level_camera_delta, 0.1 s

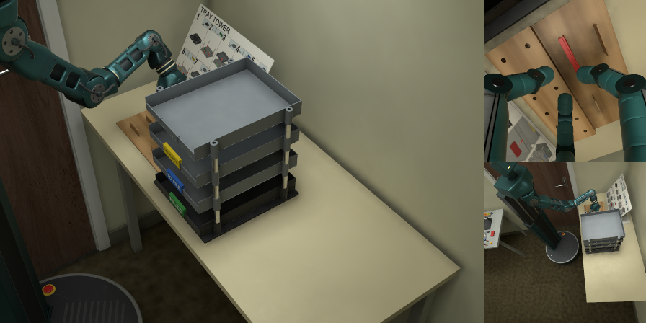R -209 1232 1510, -1 99 -11, -92 3 40, 30, tips 0 -23 152, 20 12 153, -20 12 153. Base. Camera 1363, 0 68 73, 100 0 0

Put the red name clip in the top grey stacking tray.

R493536499506502503501i500500500m500500500 B500500500
